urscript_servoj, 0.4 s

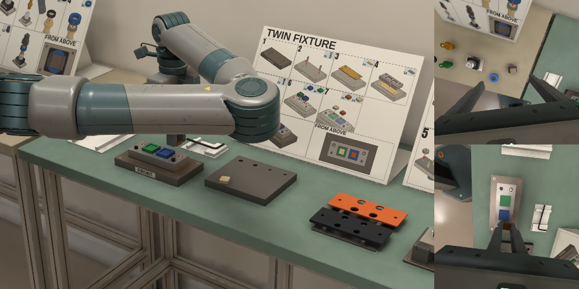R joints 67 91 -54 134 99 -99 -18, 357 -464 86, 0 -1 -100, 89 -46 0, 20. L joints 114 11 -90 64 -70 104 -125, 672 37 283, 0 0 -100, 0 -100 0, 128. Torso joints 582. Camera -1098 -820 817, 88 16 -45, 17 -98 -1
servoj([1.1771, 1.5911, -0.9445, 2.3469, 1.7354, -1.7355, -0.3165]) # right
rq_move(216) # right
servoj([1.9950, 0.1894, -1.5789, 1.1160, -1.2230, 1.8136, -2.1740]) # left
rq_move(0) # left
set_torso([0.582])

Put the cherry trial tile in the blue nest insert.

servoj([1.1663, 1.5371, -0.9434, 2.3893, 1.7298, -1.7307, -0.2784]) # right
rq_move(254) # right
servoj([1.9954, 0.1898, -1.5785, 1.1175, -1.2227, 1.8133, -2.1728]) # left
